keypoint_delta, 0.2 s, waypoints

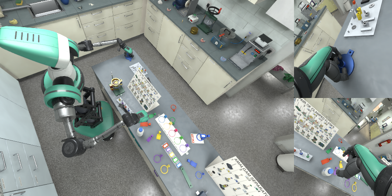R 46 893 300, 0 100 0, 80 0 60, 36, tips 15 12 124, 15 81 125, 7 44 74, -10 40 66, -22 39 59. L -88 1210 1155, 0 100 0, -99 0 15, 19, tips 17 -23 106, 17 -71 107, 6 -43 75, -10 -40 66, -22 -39 59. Base. Camera 1214, 9 88 46, 99 -10 0

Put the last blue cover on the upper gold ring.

R500500500504500503497500498t500499500i500500500m500500499r500500500l500500500 L500501500506500499493500501t501495500i500505501m500500500r500500500l500500500 B500500500
